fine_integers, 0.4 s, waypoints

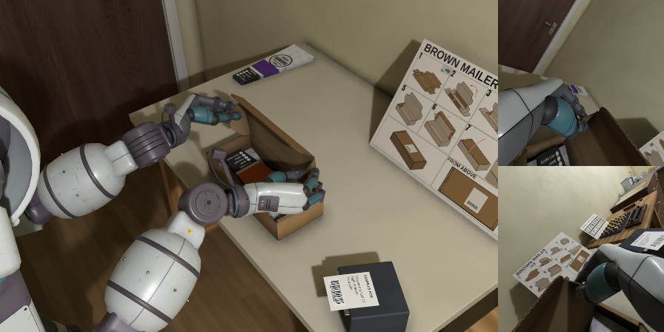R 625 -180 951, 89 32 -33, 34 -94 0, 0, tips 21 49 153, 30 67 155, 6 67 154. L 637 111 949, 87 -38 -32, -40 -92 1, 0, tips 23 -48 153, 30 -68 156, 6 -67 153. Base. Camera 49 -804 1762, 42 61 -67, 79 -61 -7
62486,-17981,95085,-23718,-4111,-16882,0,2119,4855,15292,3040,6724,15548,572,6690,15353,63746,11078,94907,23232,-4742,16625,0,2261,-4827,15316,3017,-6811,15557,646,-6654,15346,0,0,0

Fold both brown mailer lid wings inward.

59918,-17344,93389,-23011,-3931,-17666,0,2388,6398,14765,2944,5422,15057,664,6231,15171,61178,10480,93188,22524,-4626,17320,0,2483,-6362,14783,2938,-5429,15045,647,-6346,15240,3,-1,-1
